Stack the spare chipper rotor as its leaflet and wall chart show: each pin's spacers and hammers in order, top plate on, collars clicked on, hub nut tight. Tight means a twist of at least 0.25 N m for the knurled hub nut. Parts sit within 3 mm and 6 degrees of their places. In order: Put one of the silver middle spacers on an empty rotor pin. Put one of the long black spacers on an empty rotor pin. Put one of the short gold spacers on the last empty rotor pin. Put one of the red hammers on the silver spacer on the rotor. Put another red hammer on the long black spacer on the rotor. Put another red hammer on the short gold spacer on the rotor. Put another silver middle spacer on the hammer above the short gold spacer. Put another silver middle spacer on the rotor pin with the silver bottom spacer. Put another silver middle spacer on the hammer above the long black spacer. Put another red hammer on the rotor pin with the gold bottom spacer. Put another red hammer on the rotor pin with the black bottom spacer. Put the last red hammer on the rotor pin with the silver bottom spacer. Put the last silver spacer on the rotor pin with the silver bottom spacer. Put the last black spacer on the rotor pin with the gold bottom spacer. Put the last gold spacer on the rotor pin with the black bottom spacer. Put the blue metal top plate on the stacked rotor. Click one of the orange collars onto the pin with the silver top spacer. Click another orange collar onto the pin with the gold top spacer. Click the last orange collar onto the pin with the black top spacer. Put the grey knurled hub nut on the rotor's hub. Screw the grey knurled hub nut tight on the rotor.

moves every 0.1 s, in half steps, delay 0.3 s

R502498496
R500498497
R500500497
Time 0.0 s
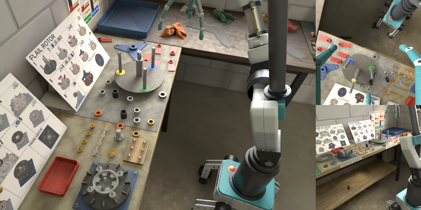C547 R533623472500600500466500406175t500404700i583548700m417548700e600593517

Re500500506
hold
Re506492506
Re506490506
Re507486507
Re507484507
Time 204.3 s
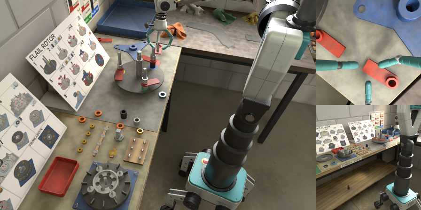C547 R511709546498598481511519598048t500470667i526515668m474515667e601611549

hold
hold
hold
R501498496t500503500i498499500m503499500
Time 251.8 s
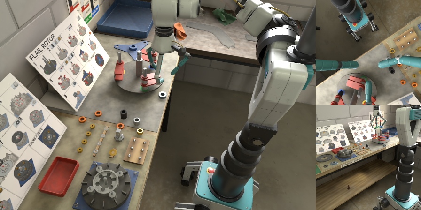C547 R514652422507600502403507479049t500469668i527515667m474515667e546583506

hold
hold
hold
Rt500499501i500500501m499500501 B500500500
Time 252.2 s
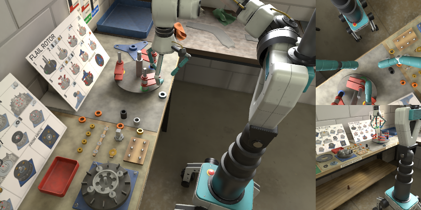C547 R515652422507600502402507479049t500469668i527515667m474515667e547583505

Rt500489513i509505513m491505513
Rt500467526i528516527m472516527
Rt500454527i541524528m459524528
Rt500458515i542524515m458524515
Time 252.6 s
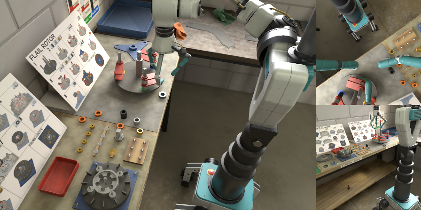C547 R514652422507600502402507479049t500469668i527515668m474515668e546583504

Ri524514504
Rt500486500i510506500m489506500
hold
hold
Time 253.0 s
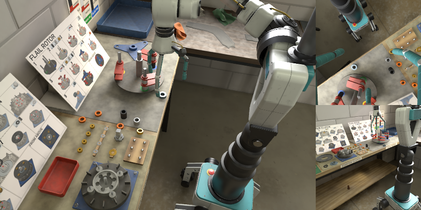C547 R514652422507600502402507479155t500417700i573542700m427542700e546583504

Rt500505500i497498500m504498500
R501496499t500511500i492495500m509495500
Rt500511500i490494500m510494500
Rt500511500i491495500m509495500
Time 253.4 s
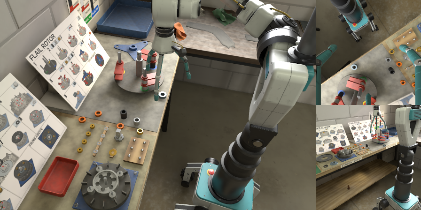C547 R514652422507600502402507479175t500403700i583548700m416548700e546583504

R502498496t500511500i491495500m509495500
R499500496t500511500i491495500m509495500
R486514491500502500500t500510500i491495500m509495500
R471532486500506503500t500511500i491495500m509495500
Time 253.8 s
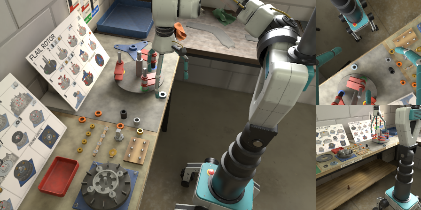C547 R515652422507600502402507479152t500418700i572541700m428541700e546583504

R452564479500510503500t500511500i491495500m509495500
R438592475500512506500t500511500i491495500m509494500
R429614472500514506500t500511500i490495500m510494500
R427622472500514508500t500511500i490494500m510494500
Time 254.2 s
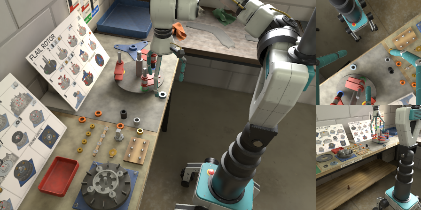C547 R512654421507600502402507481124t500433700i560534700m440535700e545584503

R428624473500516508500t500511500i490494500m510495500e465570470
R432620472498516510500t500512500i490494500m510494500e469564469
R445602477498512507500t500512500i490494500m510494500e476558473
R458578484498508507500t500512500i490494500m510494500
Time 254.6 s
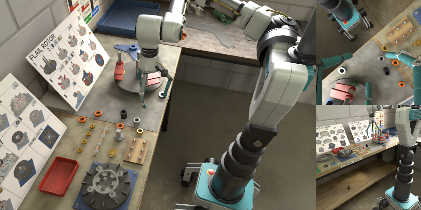C547 R501672417505600501401505488094t500448700i547527700m453527700e538595498

R478546490t500511500i489494500m511494500
R490522495t500506500i490495500m509495500
Rt500503500i495497500m505497500
Rt500504499i497498499m504498499
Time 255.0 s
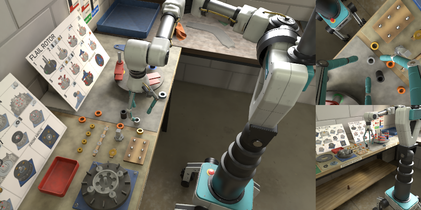C547 R490690414502600500400502496063t500465700i534520700m466519700e533605493

Rt500501500m501499500
hold
R501508499
R503528500
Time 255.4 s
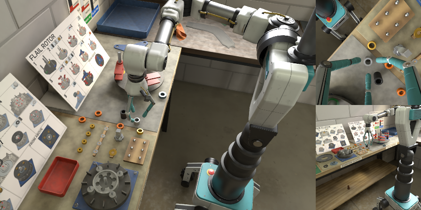C547 R488693413500600500400500497045t500472700i525515700m475514700e532607492

R501546501
R501552501
R501542499
R503526497
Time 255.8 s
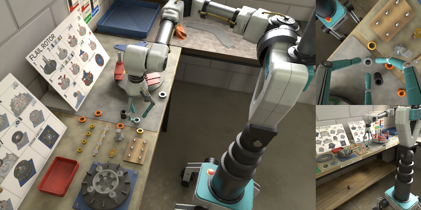C547 R489695413500600500400500497044t500472700i524514699m475514700e532608493

hold
hold
hold
Rt500504500i499499501m503499500
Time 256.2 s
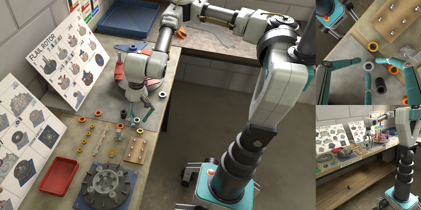C547 R489703414500600500400500497044t500472700i524514699m475514700e532612492

Rt500506500i497498501m505497500
Rt500506499i496498500m505497499
Rt500506500i495497500m505497500
Rt500505500i495497500m505498500
Rt500505500i495497500m504498500
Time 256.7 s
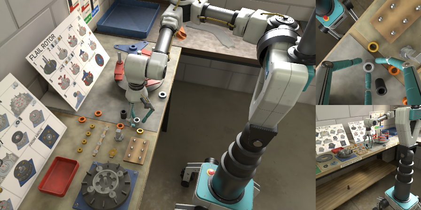C547 R489703414500600500400500497038t500476700i523513700m478513700e532613492

Rt500506500i495497500m505497500
Rt500502499i498499499m502499499
Rt500507497i490494496m510494496
R500498497t500513495i482490493m518490493
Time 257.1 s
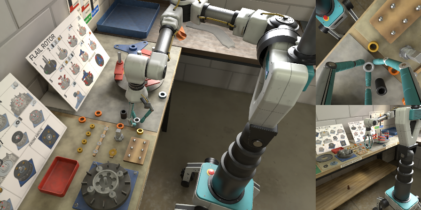C547 R489703414500600500400500497025t500483700i517510700m483510700e532613492

Rt500517494i478487491m521488491
hold
Rt500515495m520488492
R501490499
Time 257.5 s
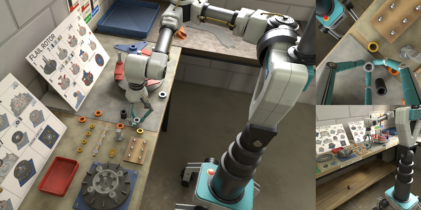C547 R489703414500600500400500497022t500485699i516509699m485509699e532613492

R501480499
R503460506
R503442516e512462519
R506416543
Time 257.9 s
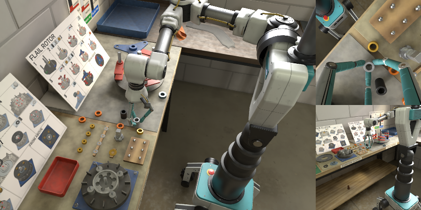C547 R489703414500600500400500497021t500485699i516509699m485509699e532613492

R512400570
R515390594
R518392607
R518394613
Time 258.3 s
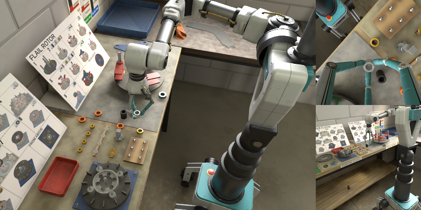C547 R489692418500600500400500497021t500485699i516509699m485509699e534607495

R519396614500500497500m520490492e581454573
R519400614e580454563
R518410613
R514438597
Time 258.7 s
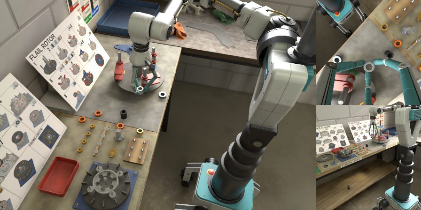C547 R492674437499600499400499497021t500485699i516509699m485508699e546598509

R513470574
R507492544
hold
hold
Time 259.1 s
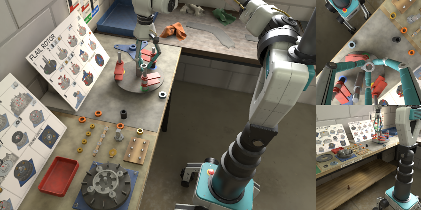C547 R495661455500600499400500496021t500485699i516509699m485508699e559592519

hold
Rm521491492
hold
R503504497499500501500
